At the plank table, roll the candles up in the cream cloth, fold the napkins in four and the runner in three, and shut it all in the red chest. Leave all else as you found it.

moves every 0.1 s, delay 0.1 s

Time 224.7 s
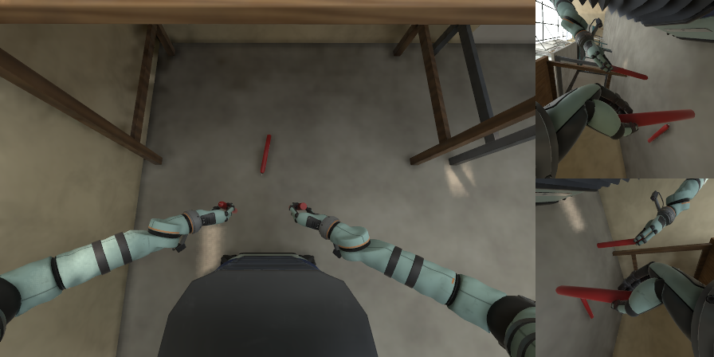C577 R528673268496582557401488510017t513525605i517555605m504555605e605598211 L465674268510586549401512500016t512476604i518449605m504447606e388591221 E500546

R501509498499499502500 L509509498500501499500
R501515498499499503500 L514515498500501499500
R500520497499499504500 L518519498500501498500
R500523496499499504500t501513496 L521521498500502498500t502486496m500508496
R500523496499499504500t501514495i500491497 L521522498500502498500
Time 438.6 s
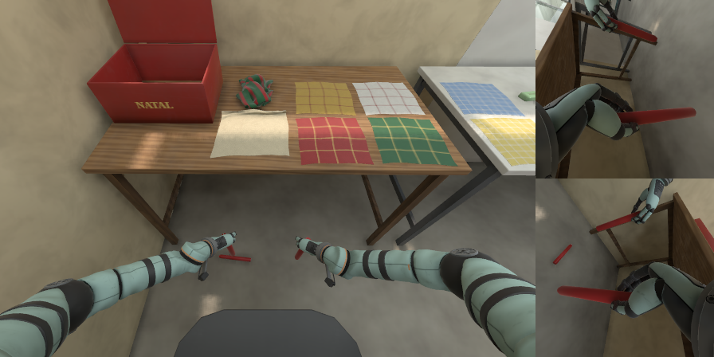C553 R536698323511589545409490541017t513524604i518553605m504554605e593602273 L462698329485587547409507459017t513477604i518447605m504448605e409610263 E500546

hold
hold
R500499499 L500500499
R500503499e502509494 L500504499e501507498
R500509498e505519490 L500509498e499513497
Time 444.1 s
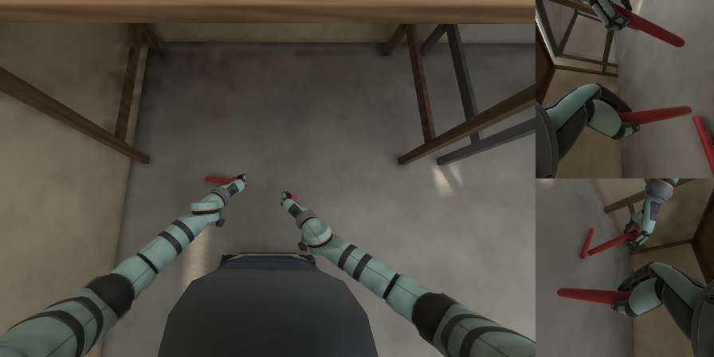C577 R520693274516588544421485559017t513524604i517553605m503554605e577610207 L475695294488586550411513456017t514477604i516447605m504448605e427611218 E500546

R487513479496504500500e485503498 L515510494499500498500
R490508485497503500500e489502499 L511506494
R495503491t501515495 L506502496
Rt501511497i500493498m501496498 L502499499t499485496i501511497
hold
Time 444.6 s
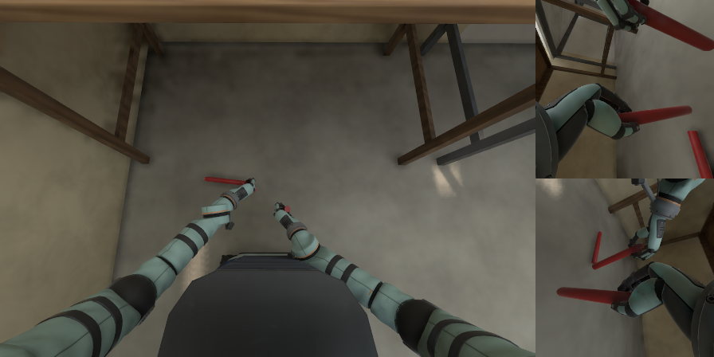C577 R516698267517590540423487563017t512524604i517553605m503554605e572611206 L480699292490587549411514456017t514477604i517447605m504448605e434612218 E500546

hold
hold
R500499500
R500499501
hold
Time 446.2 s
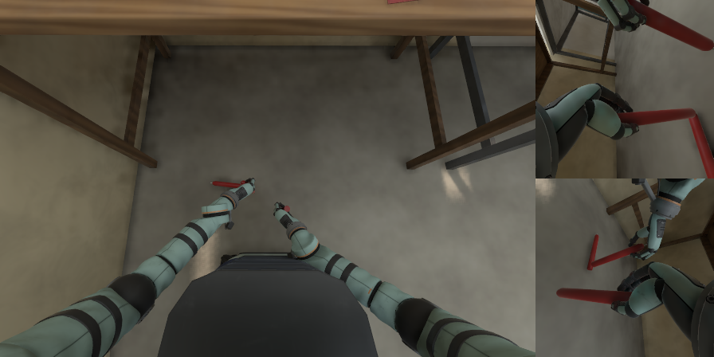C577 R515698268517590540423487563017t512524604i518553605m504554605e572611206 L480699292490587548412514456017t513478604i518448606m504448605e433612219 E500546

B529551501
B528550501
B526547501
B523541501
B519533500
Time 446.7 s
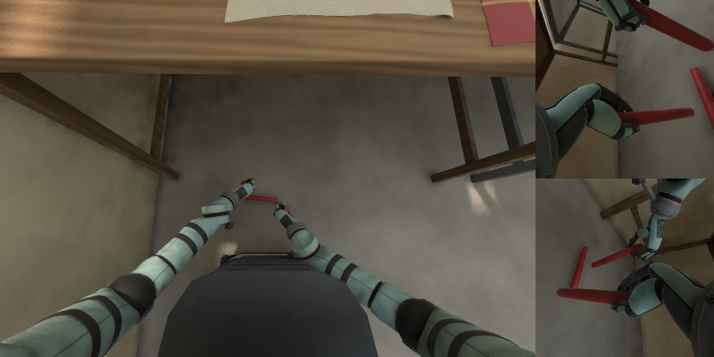C577 R516698267517590540423487563017t512524604i518553605m504554605e573611206 L481699292490587548412515456017t513478604i518448606m504448605e434612218 E500546

B512522500
B505509500
R501498499
hold
hold
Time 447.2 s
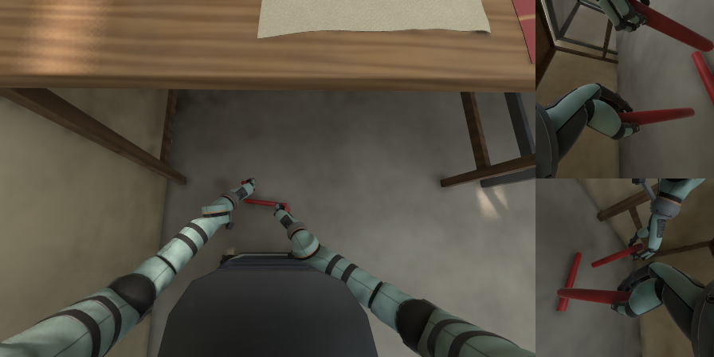C577 R516698267517590540423487563017t512524604i518553605m504554605e572611206 L480699292490587548411514456017t513478604i518448606m504448605e433612218 E500546

hold
hold
hold
R500502501501498500500 L499503499
R500507502501495500500 L499508499499500500500
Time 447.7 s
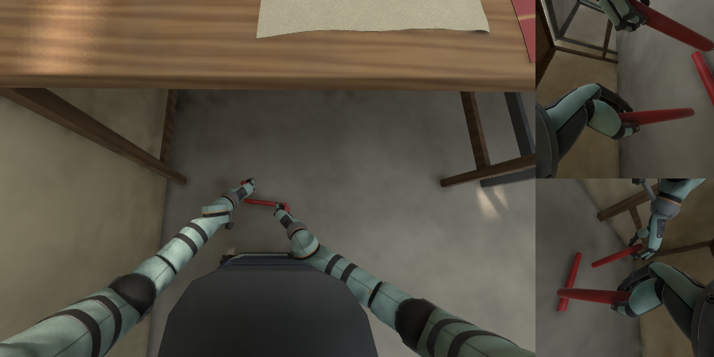C577 R516699268517590541423486562017t512524604i518553605m504554605e572611207 L480700292490587548412514456017t513478604i518448606m504448605e435612219 E500546

R501510503500493501500 L499511498
R501512504501493501500t503515495i499491497m500495498 L499513497499500500500
R501513503501493500500t503517494i499490497m500494498 L498514498499500500500
R501514503500494500500t503519493i499489496 L499513498499500500500
R501512502500496500500t503520493i499488496m500493498 L500510498
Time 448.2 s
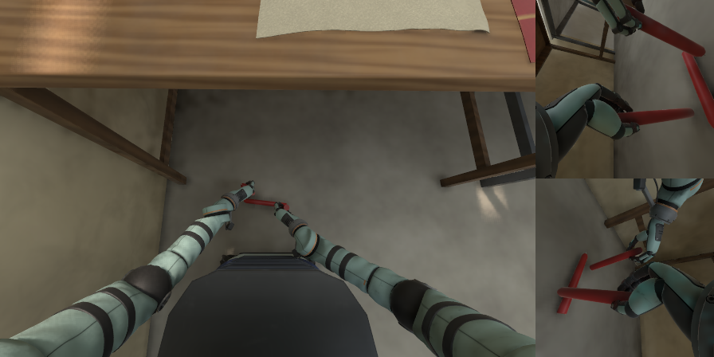C577 R516707269511589544416485551016t513525604i517553605m504554605e570612217 L479708291490588547411514456017t514478604i518448606m504448605e443612224 E500546

R501508502 L500506497
R500504504m500493497 L500502493
R500500506 L499499490
R501498505t501513496i500492497m500495498 L499498492500501500500
R503498504 L499498494500502500500
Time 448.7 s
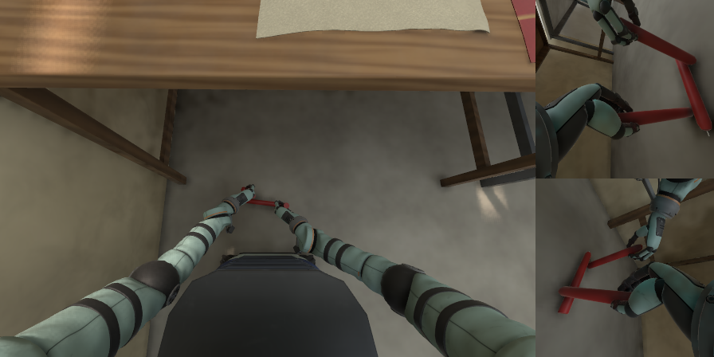C577 R516710272510589544415485550016t514524604i517553605m504554605e567612222 L479710287491588546411514456017t514478604i518448606m504448605e445612224 E500546

R503498504500499500500 L498498494500504500500
R503498504m500496498 L498497493501505500500
R504498505500499500500 L498497493501505500500
R504497505501498500500 L499498492501505499500
R503497505501498500500 L499498492501505499500
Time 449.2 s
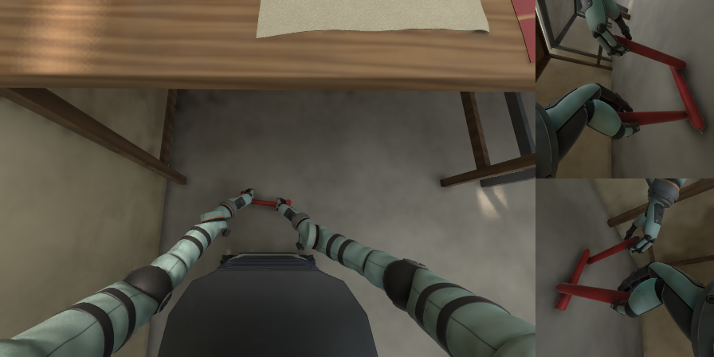C577 R518710275509589544414485548017t513524604i517553605m503554605e569611225 L479710284495588548408515464017t514478604i518448606m504449605e441612222 E500546

R503498505500499500500 L499498492501506500500
R503498505500499500500 L500498492500506500500
R503498506 L500498491500505500500
R502498506501498500500 L500498491501505500500
R501498505 L500498492501506500500i499511496m500503499
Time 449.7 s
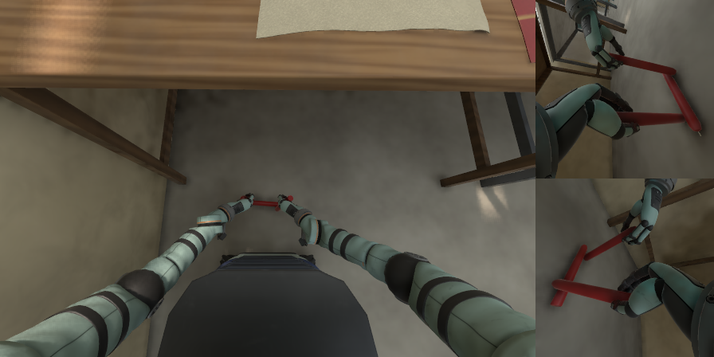C577 R520710278508589545412485546017t513524604i517553605m503555605e569610228 L478710279500587550405515474017t514478604i518448606m504449604e438612220 E500546

R501498505500499500500 L501498493501506500500
R501497506500498500500 L501499492500505500500
R501497506 L501499492500505500500
R500498505500499500500t500513496i500492498m500495498 L502498492501505499500
R500498505501499500500 L503498492501505499500
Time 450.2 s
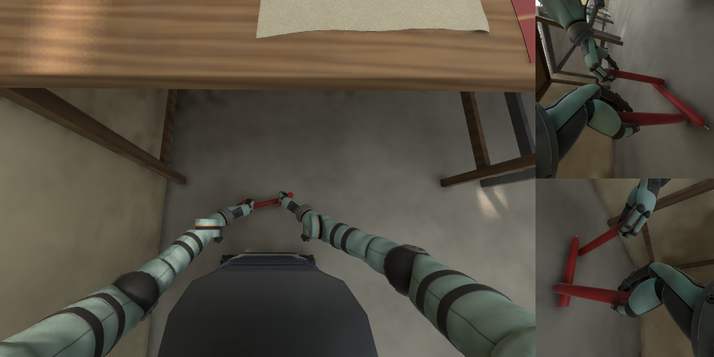C577 R520710281507589545411485543017t513524604i517553605m503555605e568610231 L479710275505586550402515484017t514478604i518448606m504449605e435612219 E500546

R500498505501499500500 L503498493501505500500
R500497503500499500500 L501498495500504500500
L500498498
L500498500500500500500
hold
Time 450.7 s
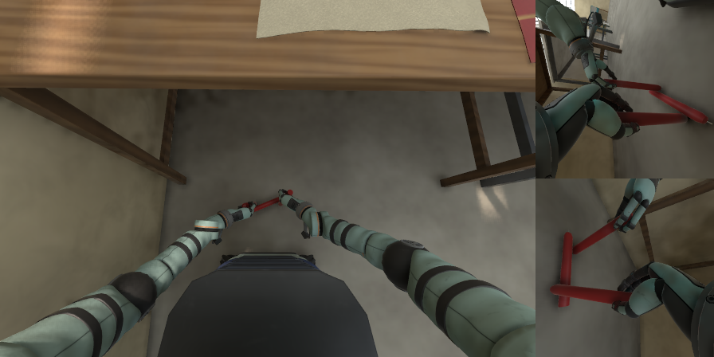C577 R520710282506589545411485542017t512525604i518553605m503555605e568609233 L480710273508586551402515489017t514478604i518448606m504449605e435612219 E500546

hold
hold
R499497499
L500497500
Rt503513497m501494498
L500498500
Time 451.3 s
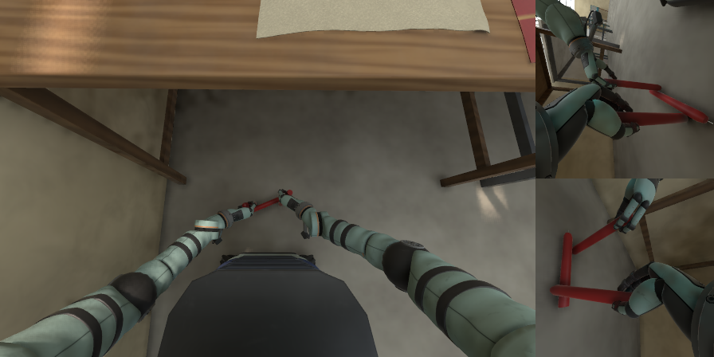C577 R520709282506589545411485542017t512524604i518553605m503555605e568609233 L480710273508586551402515489017t514478604i518448606m504449605e434612219 E500546

hold
hold
R500497501 L500498498500501500500
R500497502501500500500 L500498497500502500500
R500498502 L501498496500503500500
R500498502501501500500 L502498494499504501500
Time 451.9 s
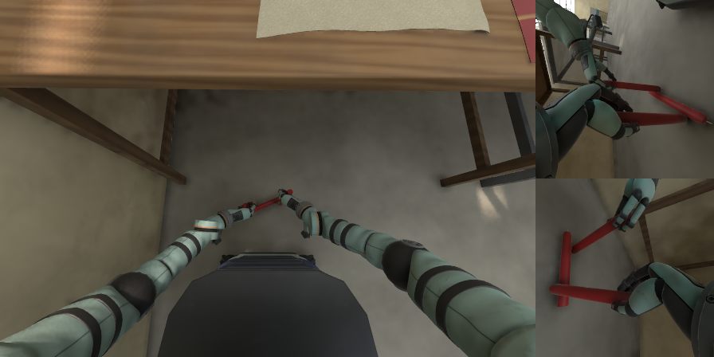C577 R520709283506589546411484542017t512524604i518553605m504555605e567609233 L480710272509586550401515492017t514478604i518448606m504449605e434612219 E500546

R500497503 L502498494499504501500
R500497503501501500500 L501498494499504500500
R500498503502501500500 L502498494499505500500
R500498503 L502499495499505500500
R500498502501501500500 L503499495499504500500
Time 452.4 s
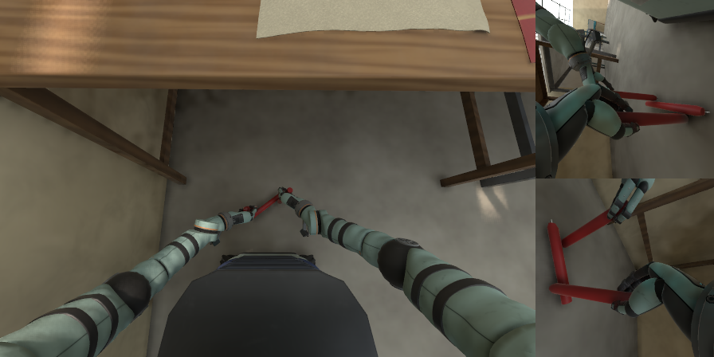C577 R520709285507588548411484543017t512524604i518553605m504555605e566609234 L482710269512587548401514500017t514478604i518448606m504449605e432612220 E500546

R498497502 L503498495499504500500
R498497503501501500500 L503497495500505500500
R498498503501502500500 L503498495500505500500
R498498502501501500500 L504498495499504500500
R498497502501501500500 L504498495499504500500
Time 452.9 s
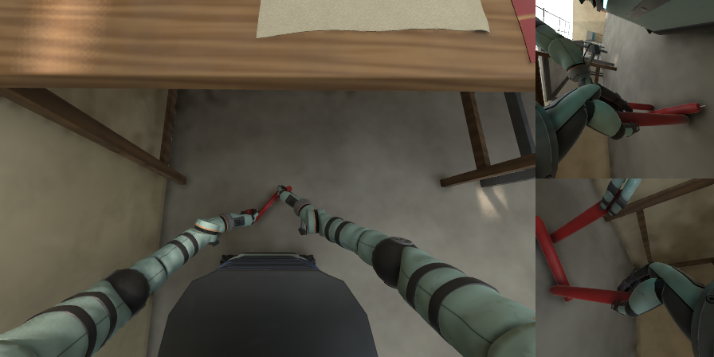C577 R519710287508587549412483545017t512524604i518553605m504555605e563609235 L484710266516587546401514508017t513478604i518448606m504449605e431611221 E500546

R498497502502501500500 L504498495499504500500
R498497501 L504498495499504500500
R497497501501501500500 L505498495499505500500
R496497501t503513496m500494497 L505497496499505500500
R497498501501501500500 L505497496500504500500
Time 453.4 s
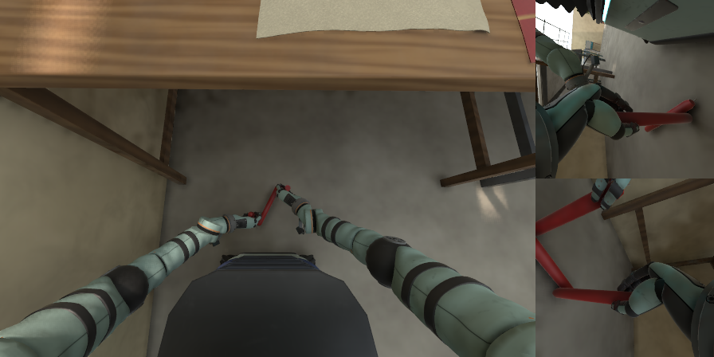C577 R518709288509586550413482546017t512524604i518553605m504555605e559609235 L486710264519588543402514516017t513478604i518448606m504448605e430611223 E500546

R497498500501501500500 L505498496500504500500
R496497500501501500500 L505498496499504500500
R496497501501501500500 L505498497499504500500
R497497500501501500500 L505498497499505500500
R496497500 L506498497499505500500
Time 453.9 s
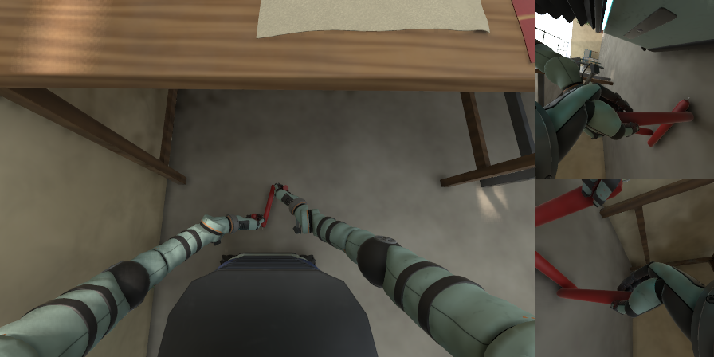C577 R516709289510585551414482547017t513524604i518553605m504554604e555609235 L489710262523589540404514524017t513478604i518448606m504448605e431611225 E500546

R495497500501501500500 L506498497500504500500
R495497499 L506497497500504500500
R496497498501501500500 L507497498499504500500
R496497499 L507498499499504500500
R496497499501501500500 L505498498499503500500
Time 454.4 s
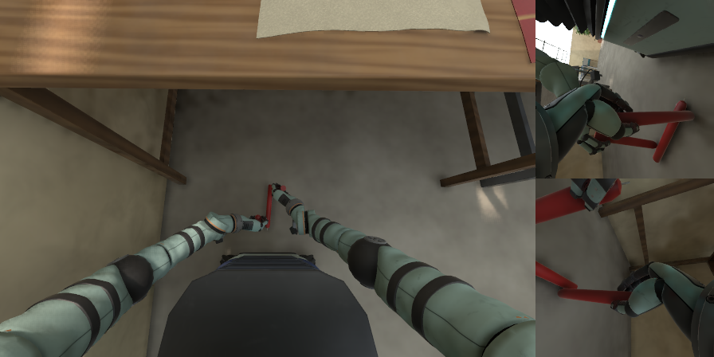C577 R513709289511584552415481548017t513524604i518553605m504554604e549608235 L493710261525589538406514532017t513478604i518448606m504448605e433611228 E500546

L503498498500502500500
hold
R500497499
hold
hold
R498498493498499504500 L496496501
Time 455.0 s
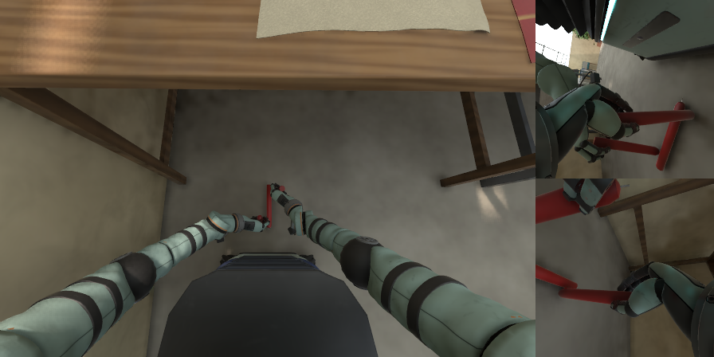C577 R513709288511584553415481549017t513524604i518553605m504554604e547608235 L494710260526589537407514533017t513478604i518448606m504448605e434611228 E500546

R496498487495499507500 L492494501
R495496485494499508500 L490493501
R495493484494498508500t501515495i499491497 L489492502500498499500
R495491483493498508500 L491493501501496498500
R497489484493497508500t501517494i499490497m500494498 L495494500502496498500
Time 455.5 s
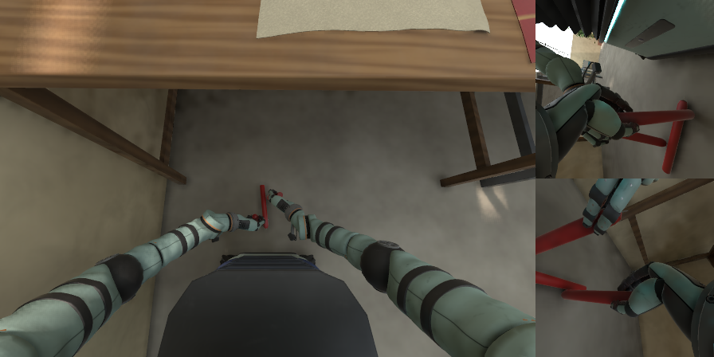C577 R509708280498590543417475549017t513524604i517553605m504554604e561610232 L489708261526589538406515530017t513478604i518448606m504448605e427610226 E500546

R503492488493496504500t502519493i500489496 L496494501502496498500
R508496494492496501500i500488496m500493498 L496495501501495498500
R510498497491496500500t502516495i500490497m500494498 L497495501502495498500
R511497497490496499500t501512496i499492497m500495498 L497495500502495498500
R511495495490495499500t501514496i499491497m501494498 L497494501502495498500
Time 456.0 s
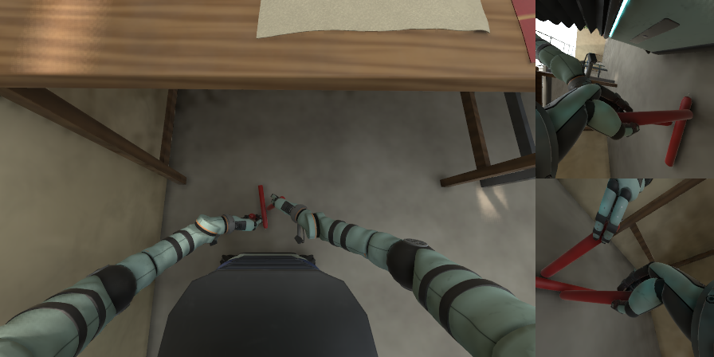C577 R513707276493596527414480547016t513525604i518553605m503554605e572608234 L487706262526587543404517522017t513478604i518448606m504448605e424610221 E500546

R511494495491495499500t501516495i499490497 L497494501502495498500
R511493494491495499500t501518493i500489496m501493497 L497495501502495498500
R511491493491495499500t501517494i500490497m500494498 L497495500502494497500
R511490492491495499500t502518493i500489496 L496495501502495497500
R510490492491494499500t502519493i499488496m500493497 L496495501502495498500
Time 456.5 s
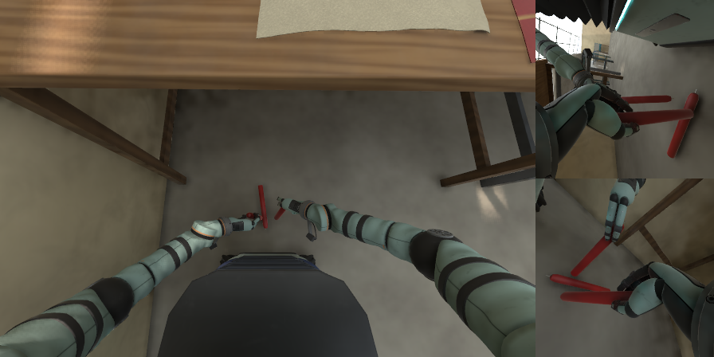C577 R519705272493599510409490541016t513525604i518553605m503554605e582604239 L485704263525584548403521513017t513478604i518448606m504448605e424611216 E500546

R509493493495494498500 L497495501502495499500
R510497496499494498500e501488524 L497495500501495499500
R509499497500494499500t502516495i499491497m500494498e496487528 L497495500501496498500
R509498498501494499500t502518494i499489497m500493498e496489523 Lm501503499
R507497498502494500500t502516495i499491497m501494498e497491518 L499498500501499500500
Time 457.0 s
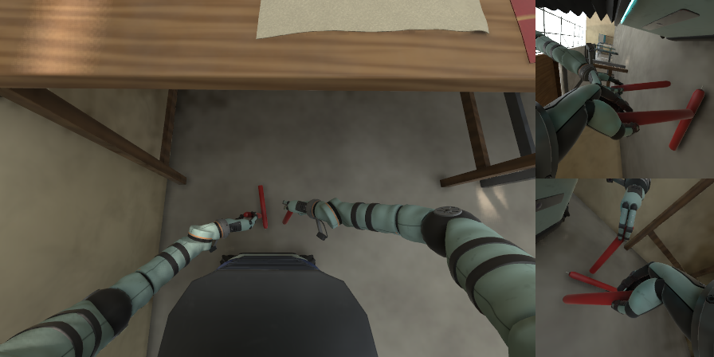C577 R525704269495600506405494531016t513525604i518553605m503554605e584598250 L483702263524582551403524507017t513478604i518448606m504448605e424611212 E500546

R506495499502494502500t501513496i499492497m501495498e497492515
R505495499503494504500e498494511
R504494499504494504500e498496507
R501495498505495503500e501500500
R498496496506497501500e503504492
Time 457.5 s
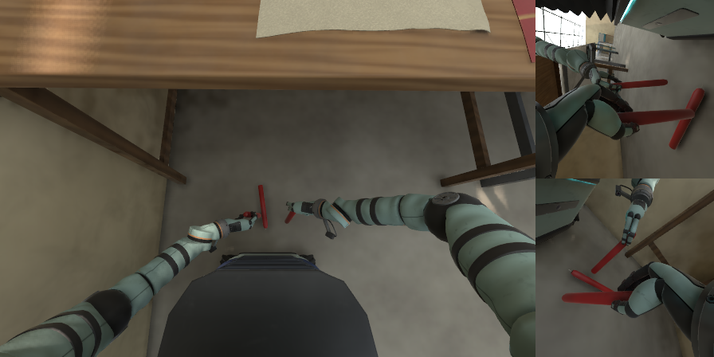C577 R527703269489599512403487520016t513524604i517553605m504554605e584596254 L483702264523582552403523506017t513478604i518448606m504448605e424611211 E500546

R496498494508497501500
R496497493510497501500
R495497493511497501500
R495498493510497502500t501515495i500491497m500494498
R494498493510497502500t501513496i500493498m500495498
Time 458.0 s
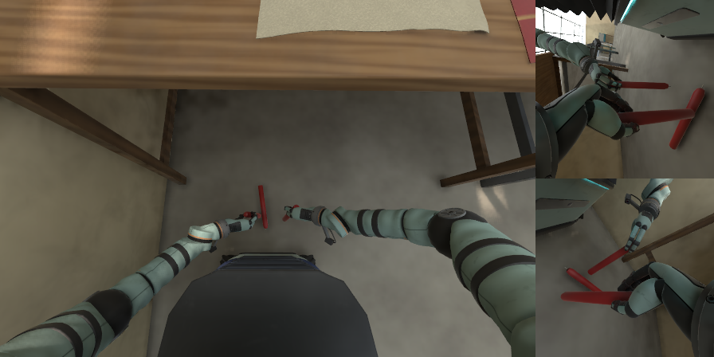C577 R524702267486595528402482511016t513524604i517553605m504554605e586600246 L483702264523582552403523506017t513478604i518448606m504448605e424611211 E500546

R495497493511496501500
R495497493511496501500
R495498493511497502500i500492498
R495498494511497502500
R495498494510497501500
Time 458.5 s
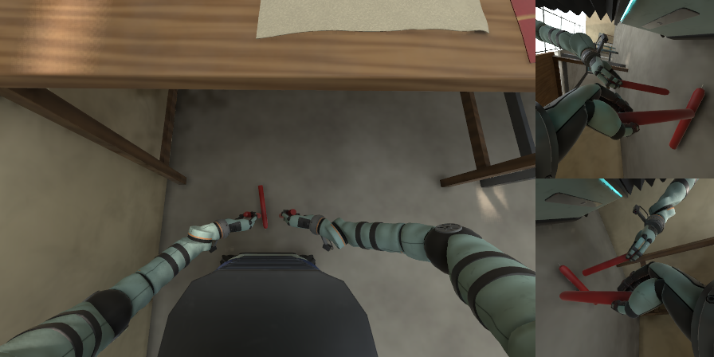C577 R522702264481587546402478500016t513524604i518553605m503554605e585603239 L483702264523582552403523506017t513478604i518448606m504448605e424611212 E500546

R496498495507498501500
R498498496505498501500
R499498498
R499498499501500500500
hold
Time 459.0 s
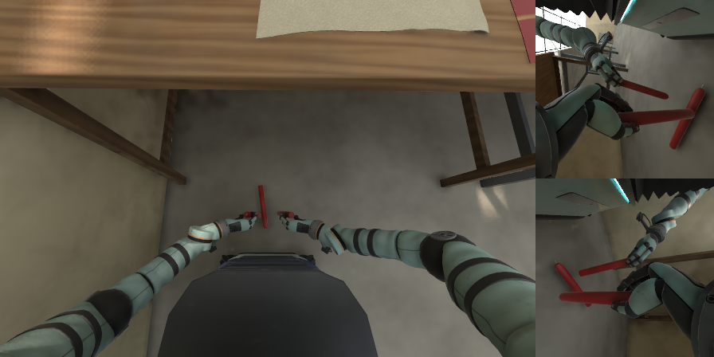C577 R520702263478582553403477495016t513524604i518553605m503554605e584604237 L483702264523582552403523506017t513478604i518448606m504448605e424611212 E500546

hold
B499500500
B491499500
B480498500
B474498500
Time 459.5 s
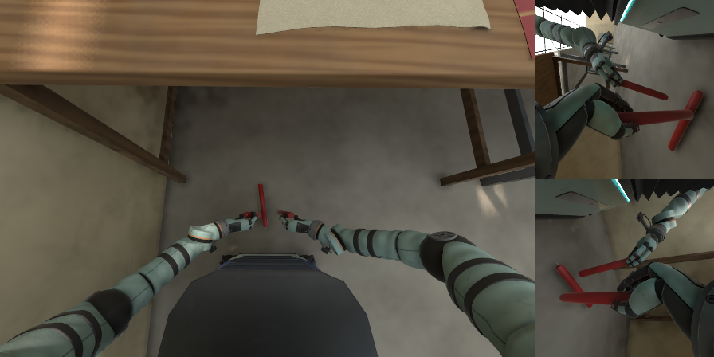C577 R520702262479582552403477496016t513524604i518553605m503554605e585604236 L483702263523582552403523506017t513478604i518448606m504448605e424610210 E500546

B478498500
Lt503484496i498511496
hold
hold
hold
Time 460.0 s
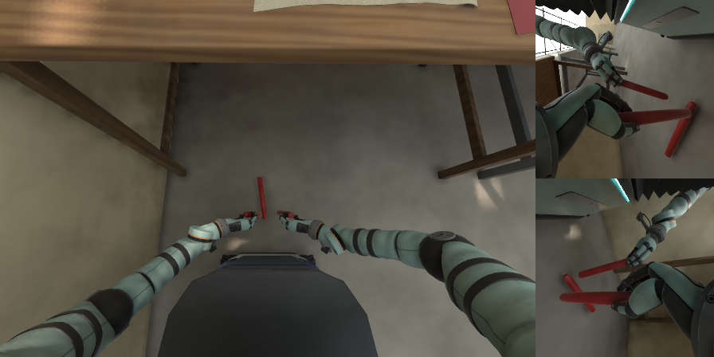C577 R520702262479582552403477496016t513524604i518553605m503554605e584604236 L483702263523582552403523506017t515477605i517447606m504448605e424611211 E500546

hold
hold
hold
hold
Lt500485496i500512496
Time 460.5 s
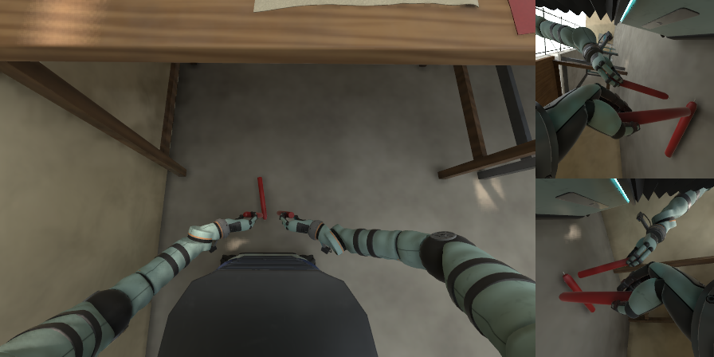C577 R520702263479582553403477496016t513524604i518553605m503554605e584604237 L483702264523582552403523506017t515477605i517447606m504448605e424611211 E500546

hold
B500499503
B499493514
B498484530
B498479541
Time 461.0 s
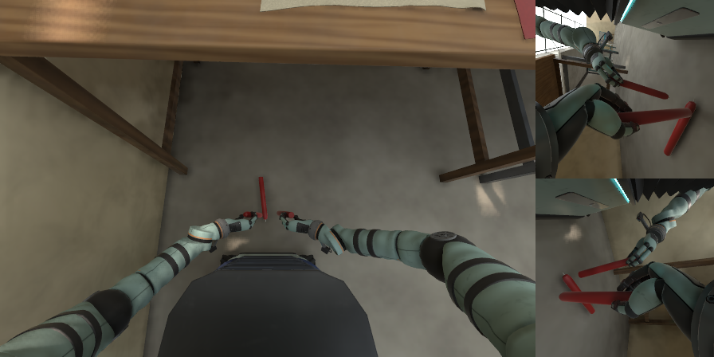C577 R521702262479582553403478496016t513524604i518553605m503554605e585604237 L483702264523582552403524506017t514477605i517447606m504448605e425611211 E500546

B498480540
B498486528
hold
hold
hold
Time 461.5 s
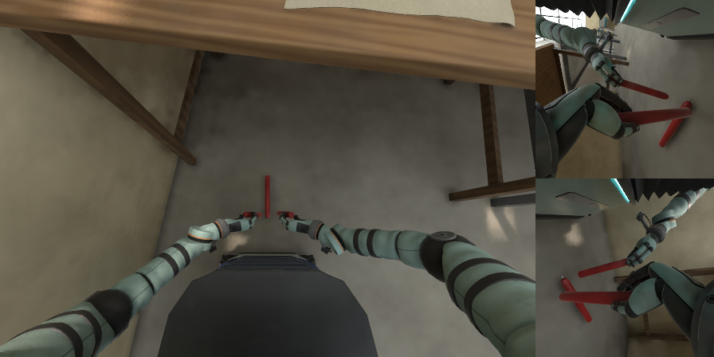C577 R520702263479582553403477496016t513524604i518553605m503554605e584604237 L483702264523582552403523506017t514477605i517447606m504448605e424611212 E500546

hold
R515492511500501498500
R529485523500502496500
R533481527500501496500
R532480526500501496500i499492497
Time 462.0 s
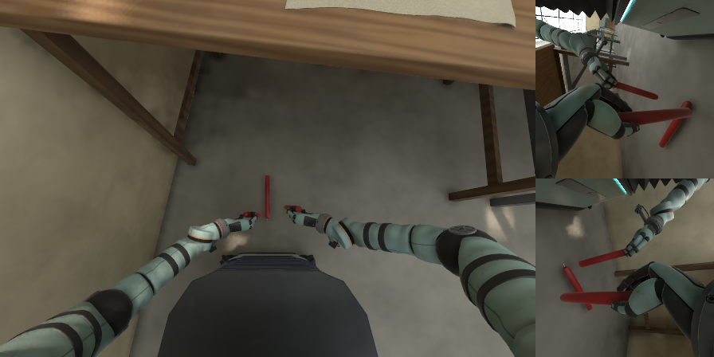C577 R530697271483583553402482497016t513524604i518553605m503554605e593598241 L483702264523582552403523506017t514477605i517447606m504448605e424611211 E500546

R531477526500501496500
R530474525500501496500
R528472524501501496500t501514496i499491497
R525472522501500496500t501516495i499490497m501494498
R515482513501500498500t501514496i499491497
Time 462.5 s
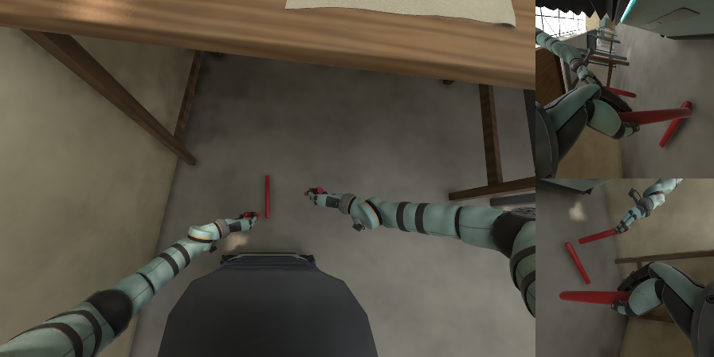C577 R547684284491584553400490499016t513524604i518553605m503554605e608584247 L483702264523582552403523506017t514477605i517447606m504448605e424611211 E500546

R504493504t501513496i499492497m501495498
hold
hold
R500498499i500493498
R500499498499500499500
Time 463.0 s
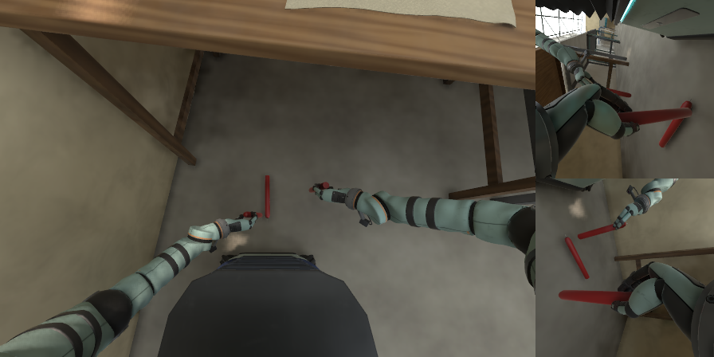C577 R548682285491584554400490499017t512524604i517553605m504554605e609583248 L483702264523582552403523506017t514477605i517447606m504448605e424611211 E500546

R503503495494501497500 Lt500485496m499503499
R506508490489501495500
R508509488487501493500t502514495i500491497
R508508487486502493500t502517495i500490497m500494498
R508507486486502493500t502518494i499489496m500493498
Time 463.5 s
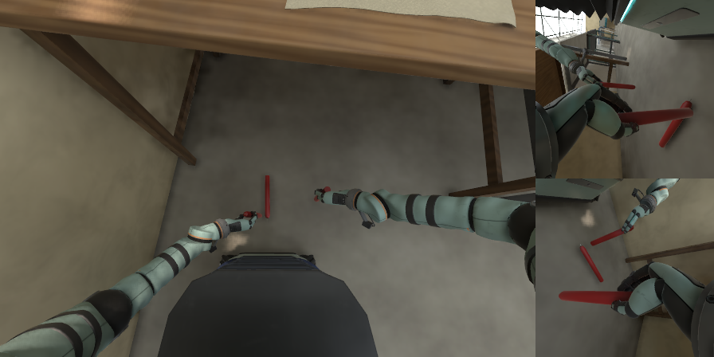C577 R552687280501593536400500502016t513524604i518553605m504554605e608582250 L483702264523582552403523506017t513477605i517447606m503448605e424611211 E500546

R508506485486502493500t502519494i499488496
R508504485486502493500t502519493m500493497e499501500
R508503485486502493500e500501499
R509502484486501493500e499500502
R508500484487501494500e498498505
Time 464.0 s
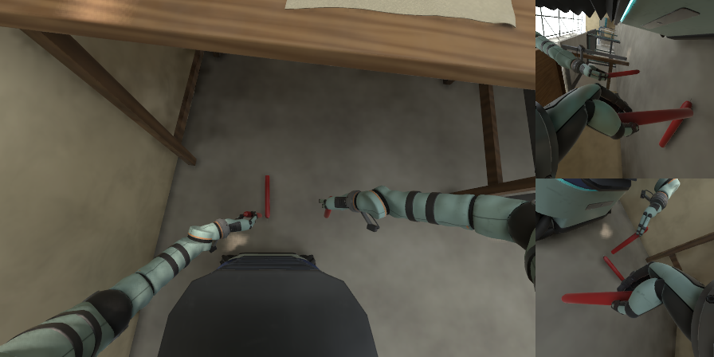C577 R558691271514599510401514503016t513525604i518552605m504554605e608582250 L483702264523582552403523506017t513477605i517447606m503448605e424611211 E500546

R504498490492501496500
hold
Rt502512496i499493497m500495498
hold
hold
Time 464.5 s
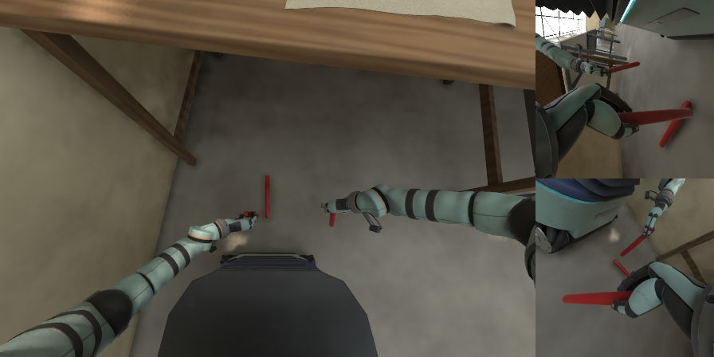C577 R559691268517598503402517503016t513524604i517553604m504554604e608582251 L483702264523582552403523506017t513477605i517447606m503448605e424611211 E500546

Rt501513496i500492498
R499498499
R498499499
hold
hold
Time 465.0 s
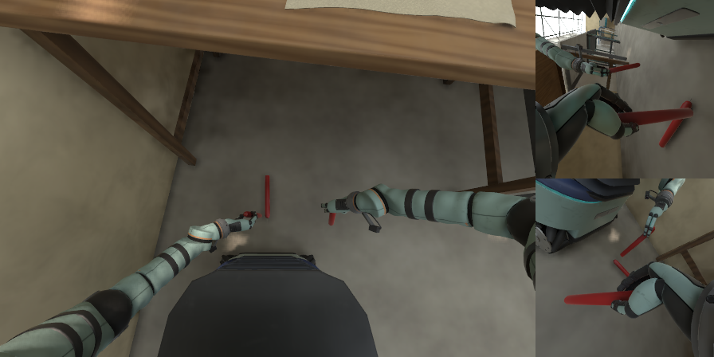C577 R559692268517598503402517503016t513524604i518553605m504554604e607582251 L483702264523582552403523506017t513477605i517447606m503448605e424611211 E500546

hold
R490499500502497502500 L500499500
R480501500503494505500
R476502500503493506500 L500499500500500501500
R476501500503494507500 L501500500
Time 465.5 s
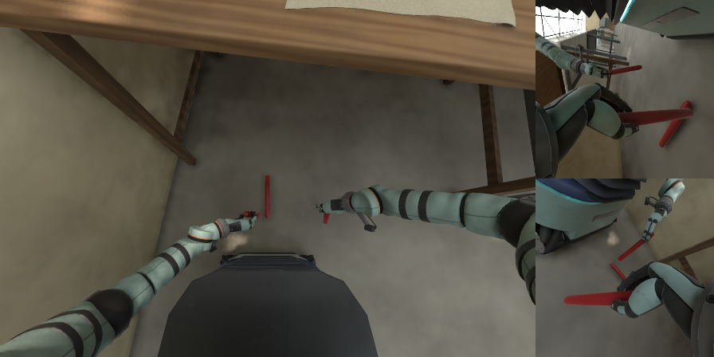C577 R551693269511599507401511496016t513524604i518553605m504554604e604585250 L483702264522582552403523506017t513477605i517447606m503448605e424611212 E500546

R477501501504495507500 L501500500
R476500501505495508500 L501500500501500501500
R477499501505495508500 L500500501
R477498502505496509500t501515496i499491497 L500500500
R477497503506496509500t501517494i499490496m500494498 L500500500
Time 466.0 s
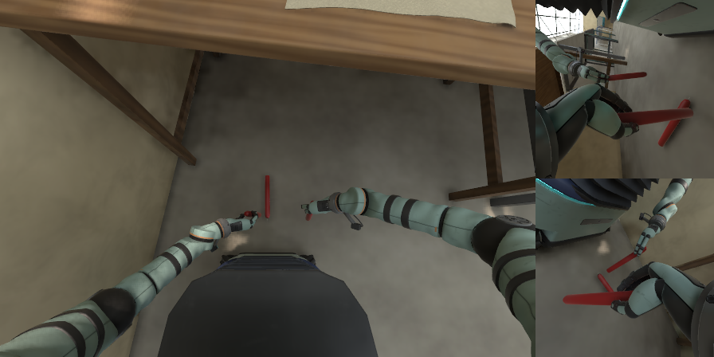C577 R538694270494599515401496487016t513524604i518552605m504554604e600594242 L483703264522582553403521507017t513477605i517447606m503448605e425611212 E500546

R478498503507497509500t501519494i499488496m500493498 L501500500500499501500
R478501502508499508500t501516495i499490497m500494498 L501500500
R478505501508500507500t502518494m501493498 L501500500500500501500
R480507499508501507500t502519493i499489496m501493497
R483507498508502506500 L501500501
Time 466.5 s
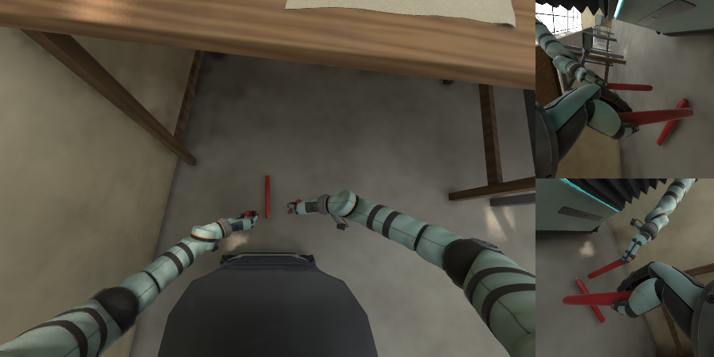C577 R526696272479594528403483484016t513525604i518552605m504554605e590603232 L484704264520583553402520506017t513477605i517447606m503448605e427611213 E500546

R485507496508503505500 L501500501501500501500
R487508493507504505500 L500500500
R490509491507506504500 L500500500
R492509488507507503500
R494510485506507502500 L500499501
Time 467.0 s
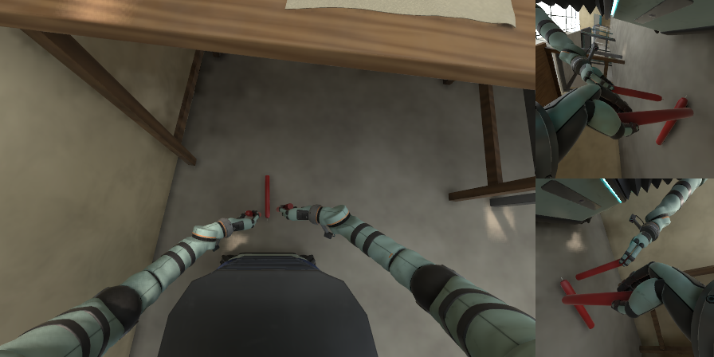C577 R519702268474587542403476490015t513525604i517552605m504554605e578610219 L484705265519582553402519506017t513477605i517447606m503448605e428612213 E500546

R496510484505507502500
R498505490503505501500 L501499500
hold
R500499499t501512496i500493497m500495498
hold
